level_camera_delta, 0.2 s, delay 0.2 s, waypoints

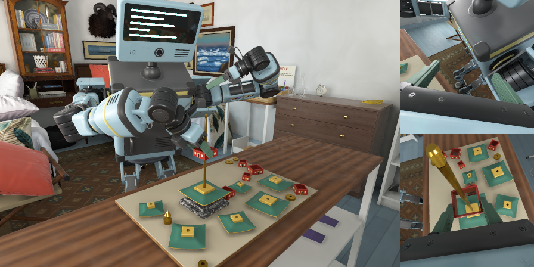R 11 273 721, 49 75 45, 68 0 -74, 54. L 47 106 1043, -86 50 13, 15 -1 99, 110. Base. Camera 477, 1 29 96, 100 -2 0

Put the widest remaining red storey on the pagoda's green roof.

R500590500500499500494 L500500500500500501500 B500500500
